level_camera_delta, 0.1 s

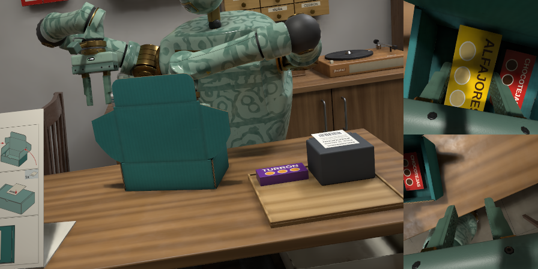R -305 259 1348, -3 98 -21, -99 0 14, 40. L -83 396 1216, -7 95 -30, -97 0 24, 53. Base. Camera 1300, -4 28 96, 99 13 0

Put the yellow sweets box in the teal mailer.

R500500500500500500500 L500532501500500500495 B500500500
